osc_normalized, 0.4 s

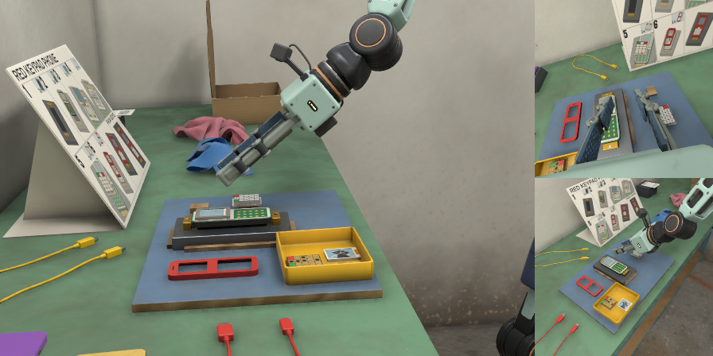R 728 -101 105, 73 -28 -62, -36 -93 0, 47. Camera 1084 879 375, -37 -89 -27, -92 40 -4

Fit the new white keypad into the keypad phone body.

[-0.312, -0.348, -0.063, -0.012, -0.018, 0.000, 0.32]
